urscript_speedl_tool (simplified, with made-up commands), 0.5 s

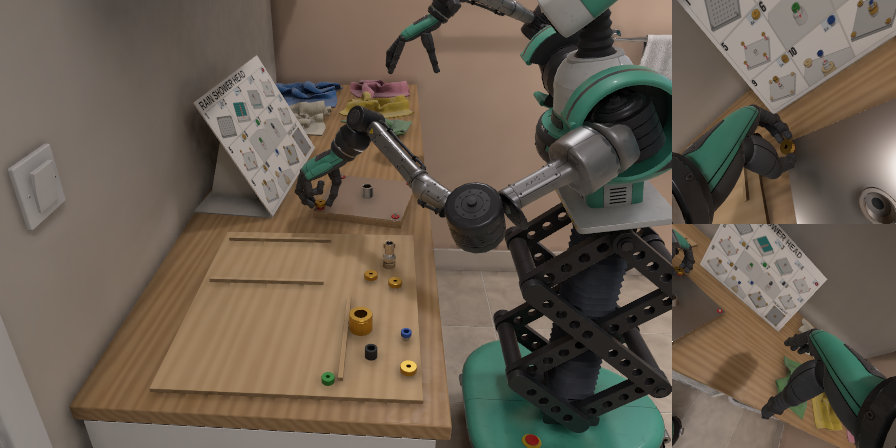R 191 386 1501, 0 100 0, -100 0 10, 96, tips 15 -12 123, 21 106 124, 4 106 125, -13 107 122, -28 104 102. L -51 586 1153, 0 100 2, 99 0 -12, 23, tips 15 -28 124, 24 -66 125, 6 -66 125, -9 -40 63, -21 -40 57. Base. Camera 625, -1 49 87, 100 3 0

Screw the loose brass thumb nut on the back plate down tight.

right: speedl(in_tool([0.000, 0.000, 0.000, 0.00, 0.00, 0.00]), a=5)
right: rq_move(0)
right: set_thumb([0.000, 0.000, 0.000])
right: set_index([0.000, 0.000, 0.000])
right: set_middle([0.000, 0.000, 0.000])
right: set_ring([0.000, 0.000, 0.000])
right: set_little([0.000, 0.000, 0.000])
left: speedl(in_tool([0.001, 0.000, 0.000, 0.00, 0.00, 0.12]), a=5)
left: rq_move(255)
left: set_thumb([0.006, -0.068, -0.028])
left: set_index([-0.005, 0.033, -0.013])
left: set_middle([-0.002, 0.031, -0.015])
left: set_ring([0.000, 0.000, -0.006])
left: set_little([-0.002, 0.000, -0.003])
set_base([0.000, 0.000, 0.000])
